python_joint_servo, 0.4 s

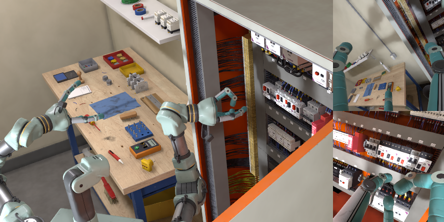R joints 76 -7 -11 98 63 128 68, 558 -321 1524, 43 -90 -9, 88 40 24, 9, tips 0 0 147, 16 9 108, -16 9 108. L joints 101 59 -39 132 -134 86 -72, 454 196 1557, 88 -48 -7, -48 -87 -13, 142, tips 0 82 147, 71 -41 147, -71 -41 147. Torso joints 511. Camera -959 -713 2452, 79 35 -50, 33 -94 -12
right.servo_j([1.329, -0.119, -0.200, 1.706, 1.091, 2.235, 1.179])
right.gripper.move(0.009)
right.move_thumb(0.000, 0.000, 0.147)
right.move_index(0.016, 0.009, 0.108)
right.move_middle(-0.016, 0.009, 0.108)
left.servo_j([1.758, 1.026, -0.682, 2.306, -2.345, 1.503, -1.251])
left.gripper.move(0.142)
left.move_thumb(0.000, 0.082, 0.147)
left.move_index(0.071, -0.041, 0.147)
left.move_middle(-0.071, -0.041, 0.147)
torso.move(0.511)

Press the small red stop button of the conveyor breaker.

right.servo_j([1.326, -0.172, -0.200, 1.720, 1.029, 2.236, 1.154])
right.move_index(0.017, 0.009, 0.108)
right.move_middle(-0.016, 0.009, 0.109)
left.servo_j([1.760, 1.024, -0.684, 2.307, -2.347, 1.504, -1.250])
